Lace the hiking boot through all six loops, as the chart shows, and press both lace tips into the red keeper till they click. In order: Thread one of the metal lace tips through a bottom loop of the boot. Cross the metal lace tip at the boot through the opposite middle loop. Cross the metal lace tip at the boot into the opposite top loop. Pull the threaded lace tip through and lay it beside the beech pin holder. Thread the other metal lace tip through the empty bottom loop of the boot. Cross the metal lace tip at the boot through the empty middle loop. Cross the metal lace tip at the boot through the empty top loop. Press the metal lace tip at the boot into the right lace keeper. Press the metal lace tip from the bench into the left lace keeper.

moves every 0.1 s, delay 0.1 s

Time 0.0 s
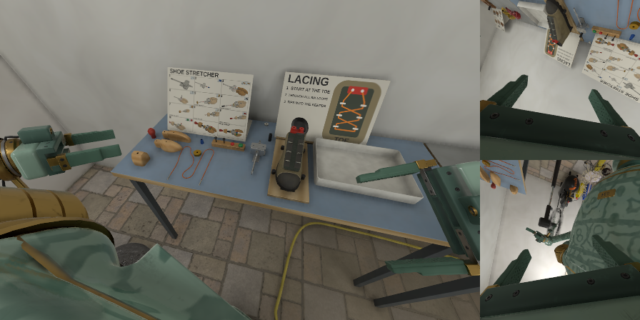C547 R547568279406535501515542410110e615584218 L434567323580522556440527575110e391586227

hold
B502499503
B507497512
B514493523
L501500501 B521490534
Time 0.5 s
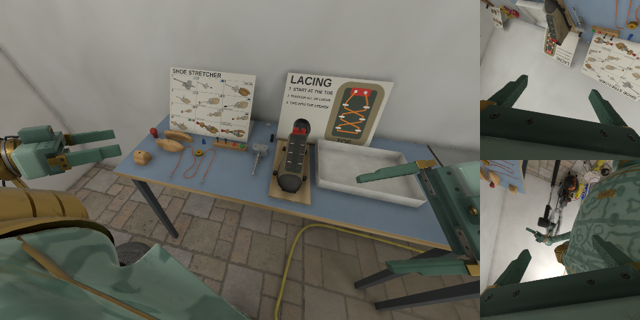C547 R547568280406535501515542410110e615584217 L434567323580522556440527575110e391586228

B526488542
B529487548
B531487550
B531487550
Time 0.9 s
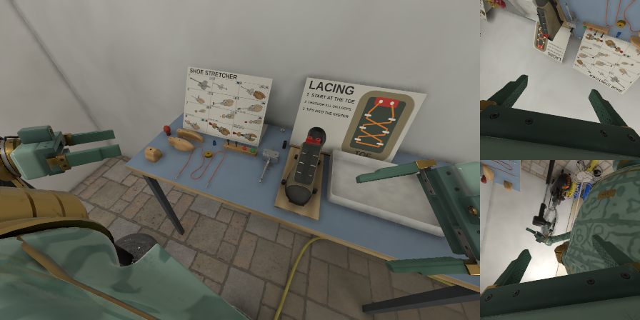C547 R547568280406535501515542410110e613584215 L434567323580522556440527575110e390586228

B529487547
B524489540
B519491531
B512494519
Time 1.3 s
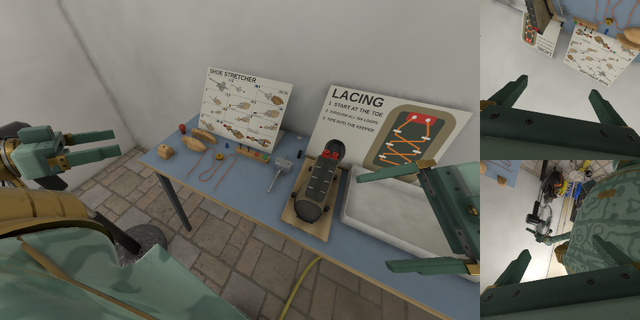C547 R547568279406535501515542410110e613584216 L434567323580522556440527575110e390586227

R499499499
hold
hold
hold
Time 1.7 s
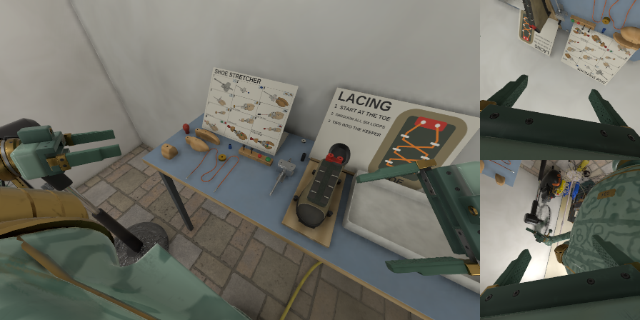C547 R547568280406535501515542410110e615584219 L434567323580522556440527575110e391586227

hold
hold
hold
hold
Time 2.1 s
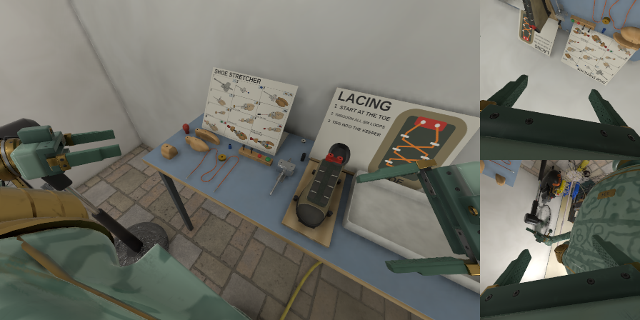C547 R547568279406535501515542410110e615584219 L434567323580522556440527575110e391586227

R500499500499500501500
R499496499498501503500
R497493499495502505500e502499497
R496489498493503508500e503497495
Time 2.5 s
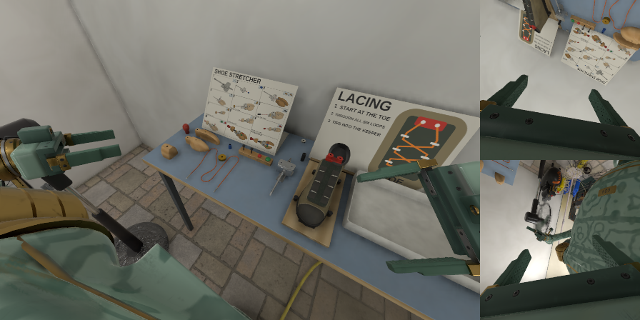C547 R547567279405532501513540409110e615584218 L434567323580522556440527575110e391586227

R496485498490504511500e503498493
R496482499487504514500e503499492
R497478500483505517500e503499491
R500474502480506520500e503499489
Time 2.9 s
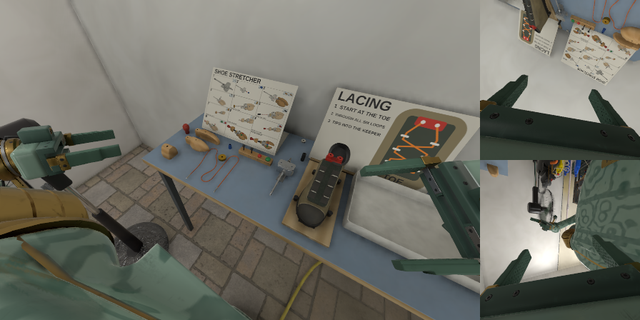C547 R545560279401516502502525403110e616583216 L434567323580522556440527575110e391586227

R503471504476507522500e504499487
R507469507472507525500e504498486
R512469512469507528500e504498485
R518470517465507530500e504497485
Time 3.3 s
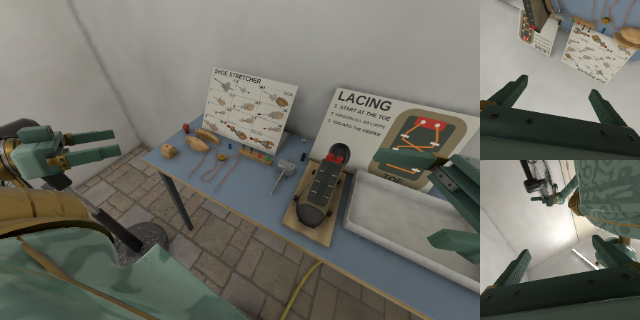C547 R547548281402485512490485402110e618582211 L434567323580522556440527575110e391586227

R524474522462506532500e504497484
R530480526459505534500e503497483
R536488530456505536500e502497484
R540499533455504538500e503496482
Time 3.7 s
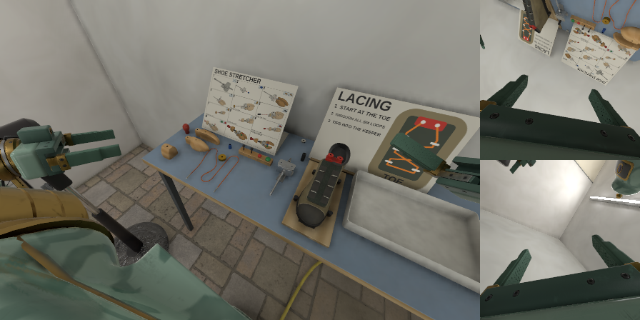C547 R558538292418457537503431428110e620580205 L434567323580522556440527575110e391586227

R542511534454504539500e503495482
R543523532454504539500e503495482
R541534528454504540500
R538544523454503540500
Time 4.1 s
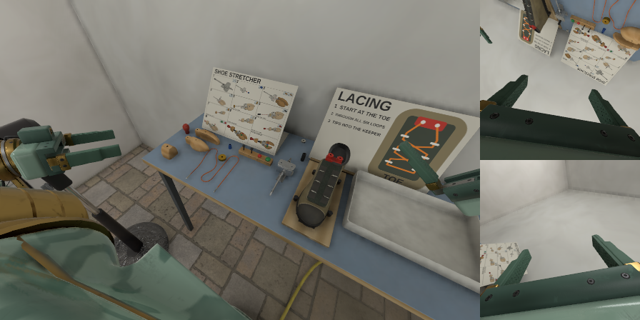C547 R575544306446456572548414483110e621578197 L434567323580522556440527575110e391586227

R533551517456503539500
R528556510458504538500
R522557502460505535500
R516556495463505533500
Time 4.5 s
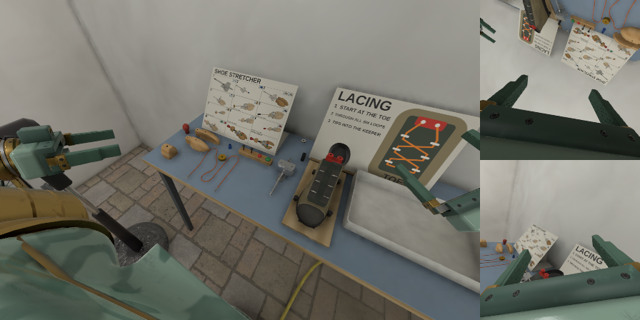C547 R588566312467487593587458525110e622575191 L434567323580522556440527575110e391586227

R510551490467505530500e500495489
R505547487470504527500e500496490
R502540485474504523500e500495492
R500534485478504519500e500496494
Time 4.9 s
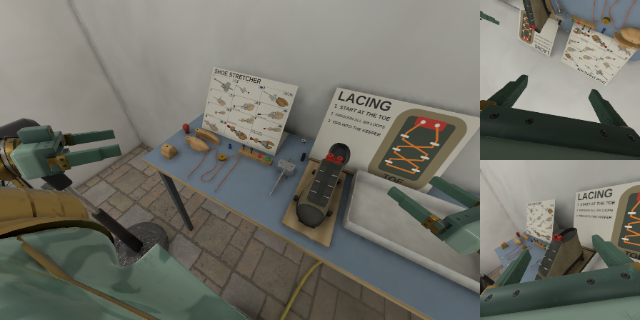C547 R592587308472519594596511526110e622573186 L434567323580522556440527575110e391586227

R498526486482503515500e500496495
R498519488486502512500
R499512492491501508500
R499506496495501504500
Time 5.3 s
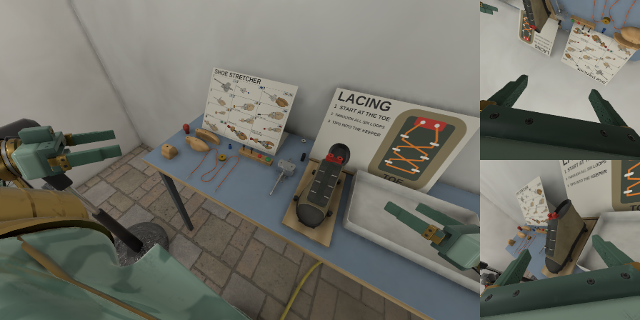C547 R592598302470536588591537517110e622571183 L434567323580522556440527575110e391586227

hold
hold
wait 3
L501499500
L503498502501500498500
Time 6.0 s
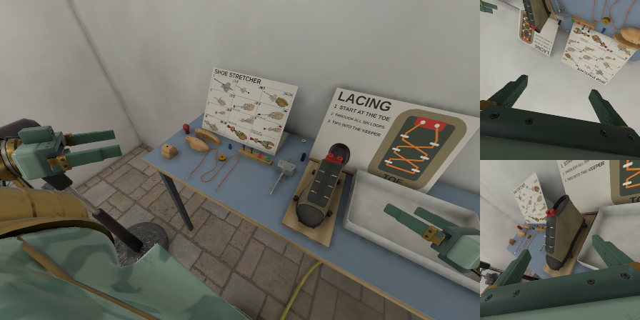C547 R591599302470538588591539515110e622571183 L434567323580522556440527575110e391586227

R500500500 L506495506503501496500e499505505
L509493509505501493500e500507509
L513490512507501490500e501509511
L516487514508502488500e501512516
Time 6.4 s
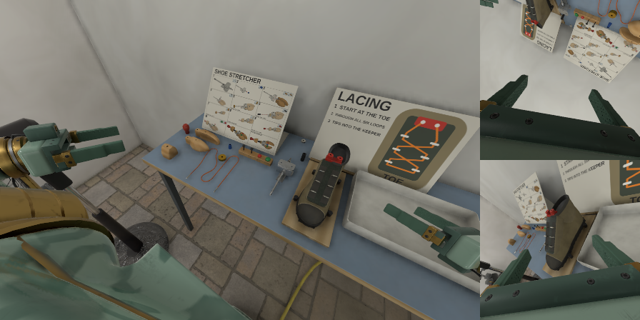C547 R591599302470537588591539515110e622571183 L437565325581515556442528577110e391587229

L517484517508501485500e501513518
L518482520508500483500e501514520
L520480521508500481500e502515523
L521479523506499479500e504517527
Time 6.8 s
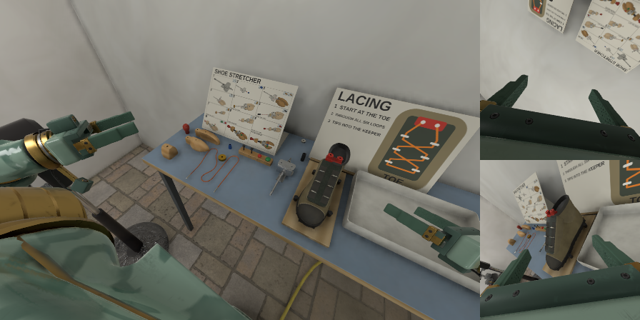C547 R591599302470537588591539515110e622571183 L444559333583491555449530581110e391593237

L521480525504497478500e506517529
L521483527501497478500e506516531
L523488530498496478500e506514534
L526494532494496480500e507512536
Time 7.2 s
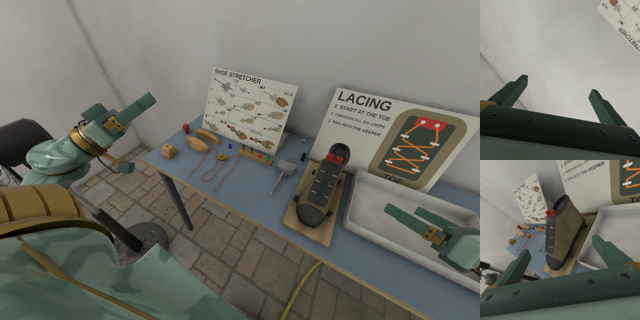C547 R591599302470538588591539515110e622571183 L453551343574463556458540582110e393599250

L531501533489496483500e509511539
L537507532485497486500e509509542
L545514529483499490500e510505546
L554518525482502496500e510500550
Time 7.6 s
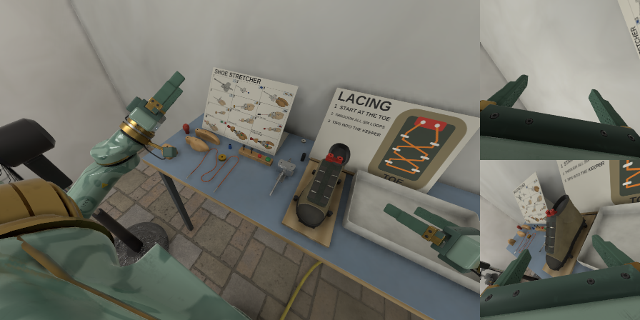C547 R591599302470538588591539515110e622571183 L466551358560454565467560573110e397605267

L562523520481505503500e511494554
L566527513481507510500e511488556
L565532506482509516500e510481556
L560537500484510522500e508474554
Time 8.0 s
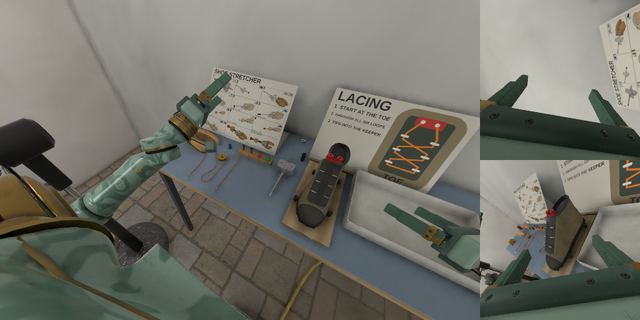C547 R591599302470538588591539515110e622571183 L492560366564472572470577556110e403604289

L549542496486509527500e505468549
L534548494488508532500e503464544
L519551494490508534500
L503552495491507536500
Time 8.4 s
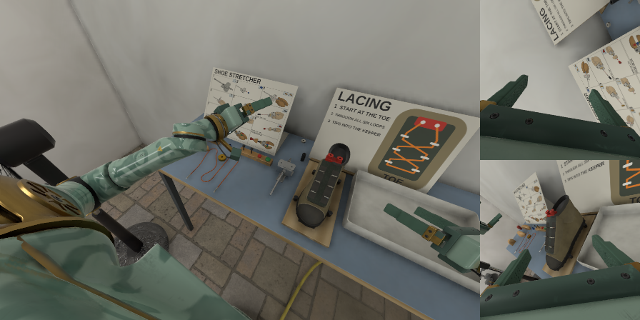C547 R591599302470537588591539515110e622571183 L513578365575513564449573546110e406593309

L488551497492505536500e497461526
L475547499493504536500e495462521
L465541501493503534500e494465515
L458535501493503532500e494469510
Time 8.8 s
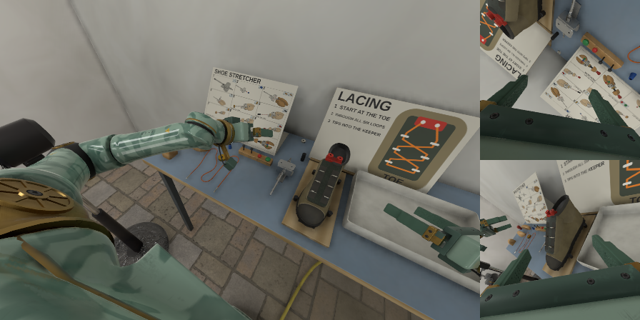C547 R591599302470537588591539515110e622571183 L510600364562556555422543545110e405578320

L455529500493502529500e493472507
L454523500493501526500e493476504
L457517499493500522500e494480502
L461513498493500519500e494483501
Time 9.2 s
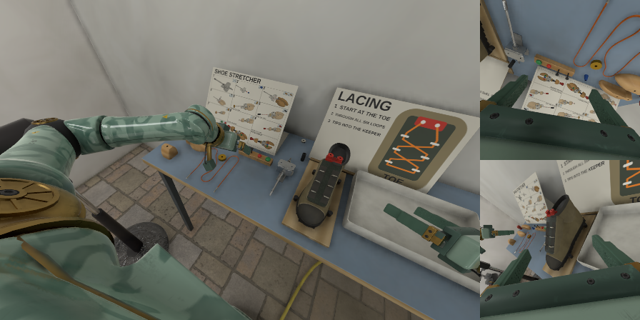C547 R591599302470537588591539515110e622571183 L492613364534582547411511545110e402565323

L465510498494500516500e495487500
L472506498495500512500e496490499
L479504497496500509500e497493499
L486502498497500506500
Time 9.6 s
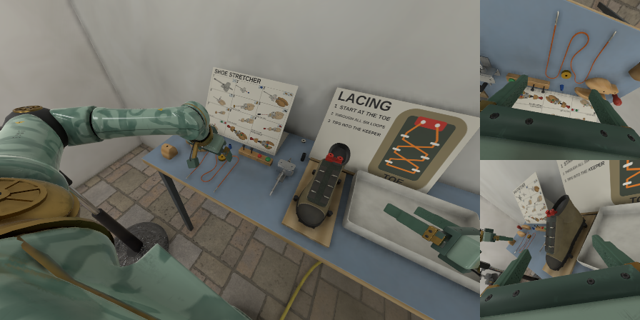C547 R591599302470537588591539515110e622571183 L477617363513591539411493546110e399559323

L493501499
hold
hold
L500499500
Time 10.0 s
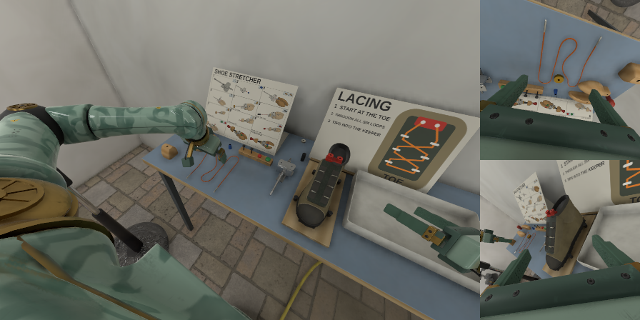C547 R591599302470537588591539515110e622571183 L473618363509593537412490546110e399558322

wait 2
L505516485494500502460
L511532471487501503460
L512537471485501504460
L508534477485501504460
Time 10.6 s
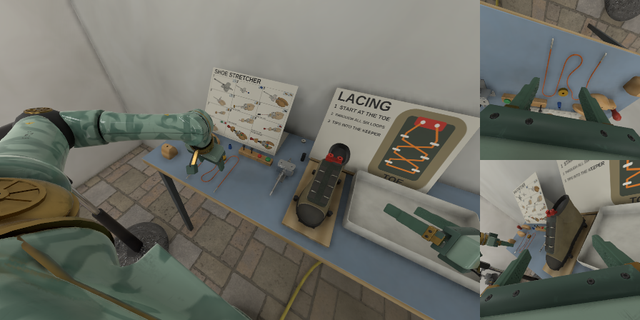C547 R591599302470538588591539515110e622571183 L476627355506597525412493548062e402561324

L505530485485501503460
L503527491486501503486
L501526494489501503500
L501523497493501502500
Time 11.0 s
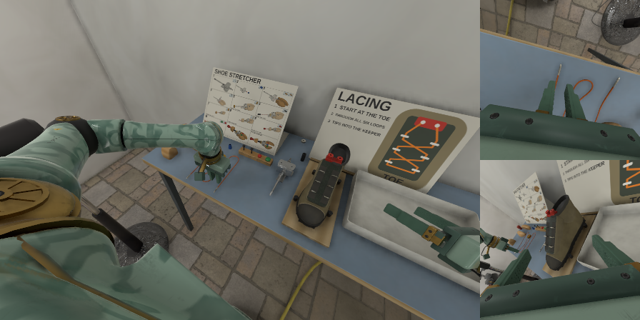C547 R591599302470538588591539515110e622571183 L478640350501600505413498550018e409568327

L500514498
L500504499499500500500
hold
hold
